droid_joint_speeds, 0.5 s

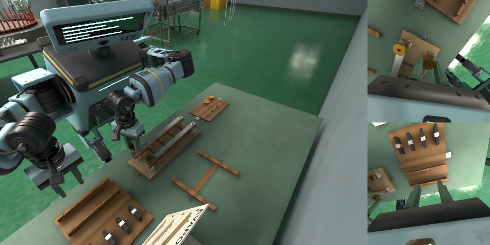R joints 126 72 -74 114 100 -107 45, 433 -375 185, 0 0 -100, 0 -100 0, 42. L joints 132 -7 -95 92 101 -84 22, 385 -124 103, 0 0 -100, -97 -25 -1, 28. Torso joints 354. Base. Camera 881 -410 674, -48 59 -65, 79 62 -2

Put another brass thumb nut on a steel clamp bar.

[0.00, 0.00, 0.00, 0.00, 0.00, 0.00, 0.00, 0.62, -0.03, 0.03, -0.02, 0.05, -0.02, 0.03, 0.01, 0.78, 0.000, 0.000, 0.000, 0.000]
